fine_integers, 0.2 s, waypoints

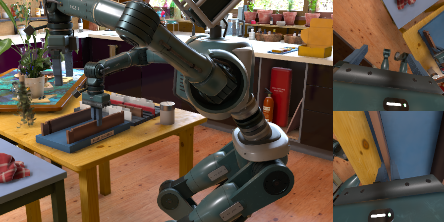R 464 -165 69, 0 0 -100, 82 -58 0, 11. L 482 196 330, 0 0 -100, 0 -100 0, 110. Base. Camera 184 1298 564, 0 -96 -29, -100 0 0
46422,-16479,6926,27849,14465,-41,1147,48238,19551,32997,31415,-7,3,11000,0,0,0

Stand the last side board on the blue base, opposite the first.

46421,-16476,6926,27839,14453,-21,2529,48230,19551,33006,31414,-11,0,11000,-12,-2,1
